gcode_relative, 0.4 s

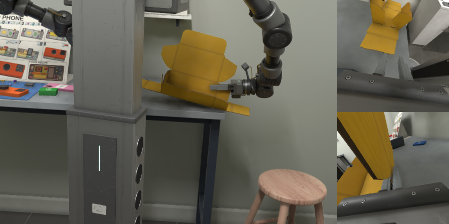R 450 -234 59, -11 99 -10, 99 10 -9, 3. L 310 131 113, 7 -77 -63, -100 -9 0, 28. Base. Camera -1236 -452 495, 92 22 -31, 25 -97 5

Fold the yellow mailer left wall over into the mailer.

T1 G91 G1 X2.2 Y-5.9 Z7.1 A5.5 B2.7 C0.4 S0.0
T2 G91 G1 X-0.1 Y0.3 Z-0.3 A-0.2 B-0.1 C-0.2 S27.8
